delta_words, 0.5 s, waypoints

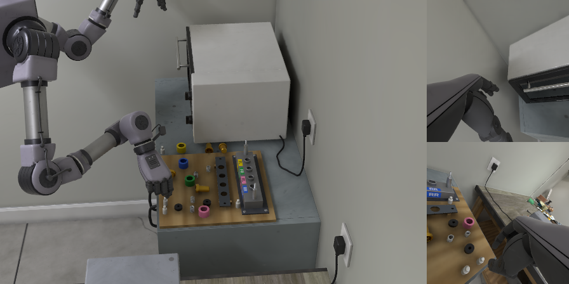R -159 1267 1462, 0 100 0, 57 0 -82, 11, tips 15 27 124, 22 62 125, 5 44 74, -11 40 66, -27 37 59. L -241 1026 2212, 0 100 0, -82 0 -57, 96, tips 15 12 123, 26 -105 124, 5 -106 125, -16 -106 122, -40 -102 103. Base. Camera 1354, 0 59 80, 100 0 0

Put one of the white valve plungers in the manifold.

R down 36 tipleft 1 open 1t499501500i500502500m500499500r500500501l500500501 B500500500
